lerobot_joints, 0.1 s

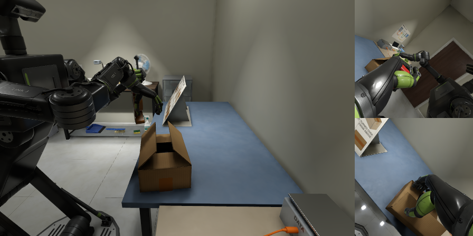R joints 82 5 -76 98 50 -88 64, 450 121 220, 0 -1 -100, 91 41 0, 66, tips 15 6 124, 21 87 125, 4 87 125, -12 88 121, -27 90 109. L joints 3 46 33 100 142 -96 29, 290 328 350, -50 -86 1, -86 50 -12, 0, tips 35 -64 102, 19 -37 73, 5 -35 73, -9 -31 71, -22 -29 69. Torso joints 428. Base. Camera 650 -639 498, -9 93 -37, 100 9 0
{"right_j1.pos": 82.0, "right_j2.pos": 4.7, "right_j3.pos": -76.5, "right_j4.pos": 98.3, "right_j5.pos": 50.1, "right_j6.pos": -88.4, "right_j7.pos": 63.8, "right_grip.pos": 69, "right_thumb_x.pos": 14.6, "right_thumb_y.pos": 6.0, "right_thumb_z.pos": 124.1, "right_index_x.pos": 21.5, "right_index_y.pos": 86.7, "right_index_z.pos": 125.2, "right_middle_x.pos": 3.6, "right_middle_y.pos": 87.3, "right_middle_z.pos": 125.4, "right_ring_x.pos": -12.4, "right_ring_y.pos": 87.8, "right_ring_z.pos": 121.4, "right_little_x.pos": -27.5, "right_little_y.pos": 90.2, "right_little_z.pos": 108.6, "left_j1.pos": 3.0, "left_j2.pos": 45.9, "left_j3.pos": 32.8, "left_j4.pos": 100.3, "left_j5.pos": 142.5, "left_j6.pos": -96.3, "left_j7.pos": 29.5, "left_grip.pos": 0, "left_thumb_x.pos": 35.3, "left_thumb_y.pos": -63.7, "left_thumb_z.pos": 102.0, "left_index_x.pos": 19.5, "left_index_y.pos": -36.6, "left_index_z.pos": 72.8, "left_middle_x.pos": 5.4, "left_middle_y.pos": -34.7, "left_middle_z.pos": 72.7, "left_ring_x.pos": -9.0, "left_ring_y.pos": -30.8, "left_ring_z.pos": 70.5, "left_little_x.pos": -22.0, "left_little_y.pos": -29.2, "left_little_z.pos": 69.5, "t1.pos": 428.0, "forward.pos": 0.0, "left.pos": 0.0, "turn_left.pos": 0.0}

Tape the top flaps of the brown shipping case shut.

{"right_j1.pos": 81.9, "right_j2.pos": 5.2, "right_j3.pos": -76.3, "right_j4.pos": 98.6, "right_j5.pos": 50.2, "right_j6.pos": -88.3, "right_j7.pos": 63.7, "right_grip.pos": 69, "right_thumb_x.pos": 14.7, "right_thumb_y.pos": 6.8, "right_thumb_z.pos": 124.1, "right_index_x.pos": 21.4, "right_index_y.pos": 86.9, "right_index_z.pos": 125.2, "right_middle_x.pos": 3.6, "right_middle_y.pos": 87.0, "right_middle_z.pos": 125.4, "right_ring_x.pos": -12.3, "right_ring_y.pos": 87.5, "right_ring_z.pos": 121.4, "right_little_x.pos": -27.5, "right_little_y.pos": 90.2, "right_little_z.pos": 108.6, "left_j1.pos": 3.4, "left_j2.pos": 46.2, "left_j3.pos": 32.5, "left_j4.pos": 100.7, "left_j5.pos": 142.2, "left_j6.pos": -96.2, "left_j7.pos": 29.4, "left_grip.pos": 0, "left_thumb_x.pos": 33.4, "left_thumb_y.pos": -74.8, "left_thumb_z.pos": 94.8, "left_index_x.pos": 18.9, "left_index_y.pos": -44.6, "left_index_z.pos": 51.8, "left_middle_x.pos": 4.4, "left_middle_y.pos": -42.9, "left_middle_z.pos": 49.9, "left_ring_x.pos": -10.5, "left_ring_y.pos": -39.5, "left_ring_z.pos": 47.4, "left_little_x.pos": -21.0, "left_little_y.pos": -38.2, "left_little_z.pos": 44.5, "t1.pos": 428.1, "forward.pos": 30.2, "left.pos": -14.9, "turn_left.pos": -5.0}
